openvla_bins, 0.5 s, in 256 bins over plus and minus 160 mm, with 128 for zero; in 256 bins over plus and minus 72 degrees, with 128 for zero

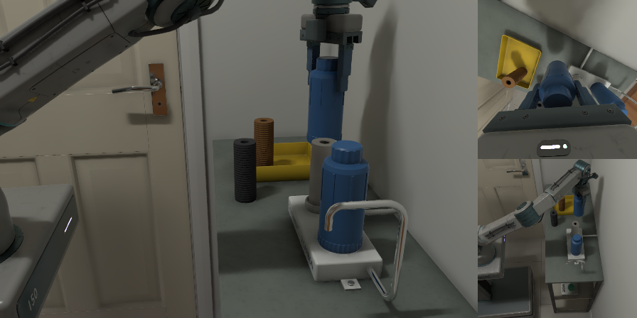R 166 -145 793, 2 93 36, 54 29 -79, 65. Base. Camera 1260, -2 -93 -37

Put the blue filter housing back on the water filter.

115 120 53 128 133 131 128 128 128 128
